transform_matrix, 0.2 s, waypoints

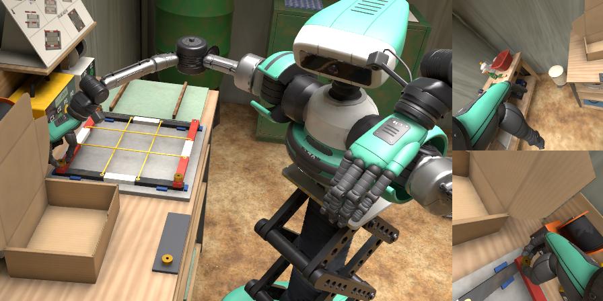R 603 -456 920, 0 -1 -100, 99 -15 0, 15, tips 12 32 123, 24 61 125, 6 62 125, -10 43 56, -22 42 51. L 413 323 1268, 0 0 -100, -100 0 0, 96, tips 15 12 123, 21 -106 124, 4 -106 125, -13 -107 122, -28 -104 102. Base. Camera 933 633 1701, -54 -64 -55, -80 59 9
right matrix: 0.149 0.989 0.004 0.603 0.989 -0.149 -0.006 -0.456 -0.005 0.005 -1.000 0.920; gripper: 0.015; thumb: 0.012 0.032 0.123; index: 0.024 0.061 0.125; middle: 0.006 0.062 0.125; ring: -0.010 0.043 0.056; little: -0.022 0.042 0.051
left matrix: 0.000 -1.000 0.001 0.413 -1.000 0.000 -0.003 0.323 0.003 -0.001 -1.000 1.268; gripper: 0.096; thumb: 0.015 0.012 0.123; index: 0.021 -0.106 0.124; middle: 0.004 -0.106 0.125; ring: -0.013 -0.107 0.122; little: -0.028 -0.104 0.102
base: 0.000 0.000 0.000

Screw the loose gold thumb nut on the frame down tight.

right matrix: 0.174 0.985 0.001 0.603 0.985 -0.174 -0.007 -0.456 -0.007 0.003 -1.000 0.921; gripper: 0.000; thumb: 0.022 0.061 0.111; index: 0.022 0.048 0.120; middle: 0.006 0.047 0.118; ring: -0.011 0.042 0.056; little: -0.021 0.042 0.051
